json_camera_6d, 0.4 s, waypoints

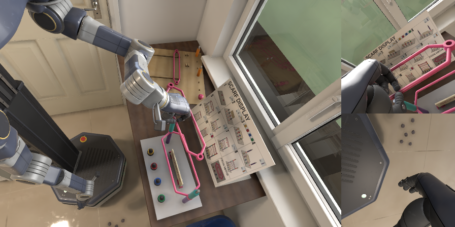R -519 448 1059, -86 9 51, 37 79 49, 96, tips 15 -12 123, 21 106 124, 4 106 125, -13 107 122, -28 104 102. L 19 28 675, -6 52 85, -95 23 -21, 0, tips 18 -36 106, 19 -53 108, 6 -45 63, -10 -43 56, -22 -42 51. Base. Camera 1656, 12 -51 -85
{"right": {"position": [-0.519, 0.448, 1.059], "rotation": [0.354, -0.611, 0.708, 0.373, 0.787, 0.492], "gripper": 0.096, "thumb": [0.015, -0.012, 0.123], "index": [0.021, 0.106, 0.124], "middle": [0.004, 0.106, 0.125], "ring": [-0.013, 0.107, 0.122], "little": [-0.028, 0.104, 0.102]}, "left": {"position": [0.019, 0.028, 0.675], "rotation": [0.303, 0.822, -0.482, -0.951, 0.228, -0.209], "gripper": 0.000, "thumb": [0.018, -0.036, 0.106], "index": [0.019, -0.053, 0.108], "middle": [0.006, -0.045, 0.063], "ring": [-0.010, -0.043, 0.056], "little": [-0.022, -0.042, 0.051]}, "base": [0.000, 0.000, 0.000]}

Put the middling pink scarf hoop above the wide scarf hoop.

{"right": {"position": [-0.519, 0.448, 1.059], "rotation": [0.352, -0.610, 0.710, 0.375, 0.787, 0.491], "gripper": 0.096, "thumb": [0.015, -0.012, 0.123], "index": [0.021, 0.106, 0.124], "middle": [0.004, 0.106, 0.125], "ring": [-0.013, 0.107, 0.122], "little": [-0.028, 0.104, 0.102]}, "left": {"position": [0.025, 0.110, 0.650], "rotation": [0.332, 0.811, -0.481, -0.942, 0.260, -0.212], "gripper": 0.000, "thumb": [0.019, -0.043, 0.103], "index": [0.021, -0.045, 0.103], "middle": [0.006, -0.044, 0.063], "ring": [-0.011, -0.042, 0.056], "little": [-0.021, -0.041, 0.052]}, "base": [0.000, 0.000, 0.000]}
